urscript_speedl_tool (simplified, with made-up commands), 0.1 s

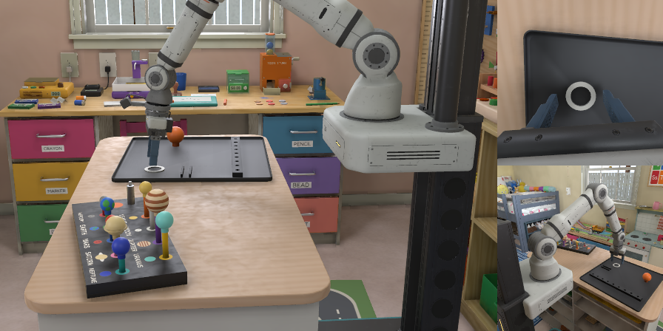R -264 511 1709, -14 99 -3, -21 0 98, 71. Base. Camera 553, 0 30 95, 100 -1 0

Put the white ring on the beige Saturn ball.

speedl(in_tool([-0.007, 0.002, 0.043, 0.01, 0.00, -0.09]), a=5)
rq_move(90)
set_base([0.000, 0.000, 0.00])
